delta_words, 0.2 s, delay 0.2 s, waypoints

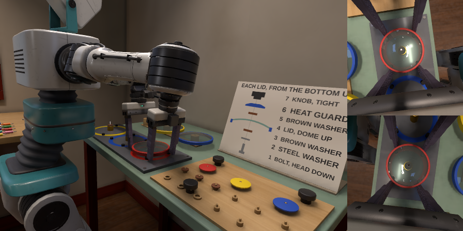R -30 286 739, -10 99 12, 78 0 62, 86. L -118 287 847, 9 99 -12, -77 -1 -64, 86. Base. Camera 308, 1 19 98, 100 -4 0

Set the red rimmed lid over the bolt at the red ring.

R right 2 up 13 near 5 tipleft 1 open 9 L left 4 up 18 away 4 tipnear 1 tipright 1 open 13 B500500500
